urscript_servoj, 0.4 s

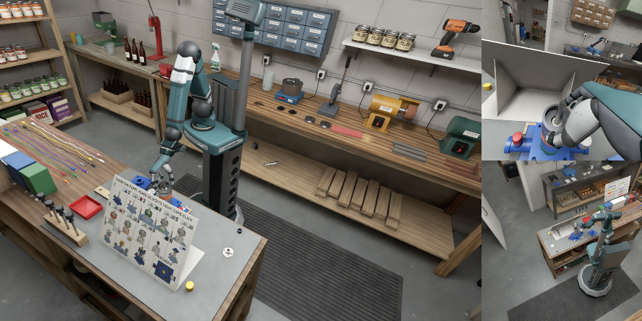R joints -26 16 142 -23 42, 455 226 189, 5 47 -88, 99 -11 0, 35, tips 15 13 124, 15 82 125, 6 44 63. Torso joints 675. Base. Camera 857 1003 1008, -60 -52 -61, -70 70 9
servoj([-0.4456, 0.2745, 2.4732, -0.3968, 0.7244])
rq_move(162)
set_thumb([0.015, 0.013, 0.124])
set_index([0.015, 0.082, 0.125])
set_middle([0.006, 0.044, 0.063])
set_torso([0.675])
set_base([0.000, 0.000, 0.0000])

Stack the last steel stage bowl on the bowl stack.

servoj([-0.4467, 0.2942, 2.4741, -0.4185, 0.7255])
rq_move(202)
set_thumb([0.016, 0.018, 0.124])
set_index([0.015, 0.077, 0.125])
set_middle([0.006, 0.045, 0.063])
